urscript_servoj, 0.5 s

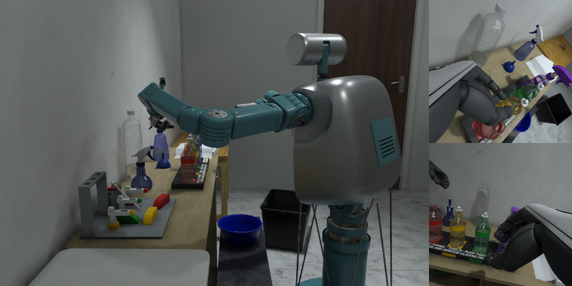R joints 66 26 -46 118 54 -60 47, 515 42 950, -4 64 -77, 82 47 34, 32, tips 15 24 124, 21 70 125, 4 71 125. L joints 49 83 -18 90 122 -73 49, 517 396 998, -5 -90 -43, -86 -19 48, 6, tips 15 -32 123, 15 -63 125, 6 -44 73. Torso joints 169. Base. Camera -570 1292 1225, 68 -70 -21, -72 -70 -2
servoj([1.1590, 0.4481, -0.7976, 2.0624, 0.9475, -1.0510, 0.8144]) # right
rq_move(171) # right
set_thumb([0.015, 0.024, 0.124]) # right
set_index([0.021, 0.070, 0.125]) # right
set_middle([0.004, 0.071, 0.125]) # right
servoj([0.8615, 1.4514, -0.3080, 1.5698, 2.1328, -1.2690, 0.8594]) # left
rq_move(238) # left
set_thumb([0.015, -0.032, 0.123]) # left
set_index([0.015, -0.063, 0.125]) # left
set_middle([0.006, -0.044, 0.073]) # left
set_torso([0.169])
set_base([0.000, 0.000, 0.0000])

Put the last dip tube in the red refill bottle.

servoj([1.1599, 0.4476, -0.7978, 2.0616, 0.9476, -1.0516, 0.8145]) # right
set_thumb([0.015, 0.023, 0.124]) # right
servoj([1.0417, 1.4603, -0.4023, 1.4904, 1.5264, -1.4762, 1.2317]) # left
rq_move(249) # left
set_thumb([0.015, -0.030, 0.125]) # left
set_index([0.016, -0.063, 0.126]) # left
set_middle([0.006, -0.043, 0.074]) # left
set_base([0.000, 0.000, -0.0002])
